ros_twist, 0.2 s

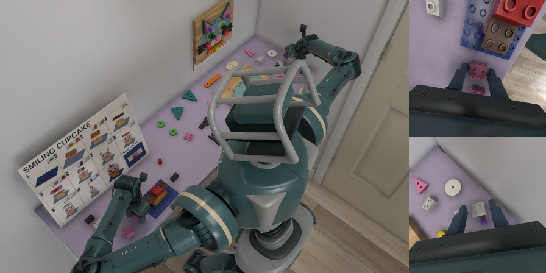R 388 -764 52, 48 -32 -82, -56 -83 0, 45. L 336 241 20, -1 0 -100, -99 -11 0, 43. Base. Camera -244 543 1322, 39 -44 -81, -74 -67 0

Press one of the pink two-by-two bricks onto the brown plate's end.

right_twist: {linear: {x: 0.000, y: 0.000, z: 0.000}, angular: {x: 0.00, y: 0.00, z: 0.00}}
right_gripper: {position: 0.045}
left_twist: {linear: {x: 0.000, y: 0.000, z: 0.000}, angular: {x: 0.00, y: 0.00, z: 0.00}}
left_gripper: {position: 0.007}
cmd_vel: {linear: {x: 0.000, y: 0.000}, angular: {z: 0.00}}
